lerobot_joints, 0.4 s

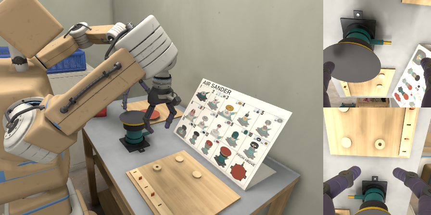R joints 139 25 -112 99 -84 40 -22, 387 -228 180, 0 0 -100, -100 0 0, 48, tips 0 -33 146, 0 32 147. L joints 125 6 -99 76 -69 34 -4, 440 14 171, 4 -34 -94, 99 11 1, 126, tips 0 75 146, 0 -74 146. Torso joints 368. Base. Camera 39 -721 524, 53 74 -41, 83 -56 5
{"right_j1.pos": 139.4, "right_j2.pos": 25.3, "right_j3.pos": -111.6, "right_j4.pos": 99.4, "right_j5.pos": -83.8, "right_j6.pos": 39.7, "right_j7.pos": -21.6, "right_grip.pos": 38, "right_thumb_x.pos": 0.0, "right_thumb_y.pos": -32.8, "right_thumb_z.pos": 145.9, "right_index_x.pos": 0.0, "right_index_y.pos": 31.8, "right_index_z.pos": 146.8, "left_j1.pos": 125.0, "left_j2.pos": 5.6, "left_j3.pos": -99.5, "left_j4.pos": 76.0, "left_j5.pos": -69.0, "left_j6.pos": 34.3, "left_j7.pos": -3.8, "left_grip.pos": 100, "left_thumb_x.pos": 0.0, "left_thumb_y.pos": 74.7, "left_thumb_z.pos": 146.1, "left_index_x.pos": 0.0, "left_index_y.pos": -73.6, "left_index_z.pos": 146.4, "t1.pos": 368.5, "forward.pos": 0.0, "left.pos": 0.0, "turn_left.pos": 0.0}

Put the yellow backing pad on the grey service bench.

{"right_j1.pos": 139.4, "right_j2.pos": 25.2, "right_j3.pos": -111.6, "right_j4.pos": 99.3, "right_j5.pos": -83.8, "right_j6.pos": 39.7, "right_j7.pos": -21.6, "right_grip.pos": 38, "right_thumb_x.pos": 0.0, "right_thumb_y.pos": -33.2, "right_thumb_z.pos": 146.1, "right_index_x.pos": 0.0, "right_index_y.pos": 32.2, "right_index_z.pos": 146.9, "left_j1.pos": 122.5, "left_j2.pos": 1.2, "left_j3.pos": -94.9, "left_j4.pos": 82.3, "left_j5.pos": -67.1, "left_j6.pos": 30.1, "left_j7.pos": 1.2, "left_grip.pos": 100, "left_thumb_x.pos": 0.0, "left_thumb_y.pos": 74.6, "left_thumb_z.pos": 146.2, "left_index_x.pos": 0.0, "left_index_y.pos": -73.1, "left_index_z.pos": 146.6, "t1.pos": 368.5, "forward.pos": 0.1, "left.pos": 0.1, "turn_left.pos": 0.0}
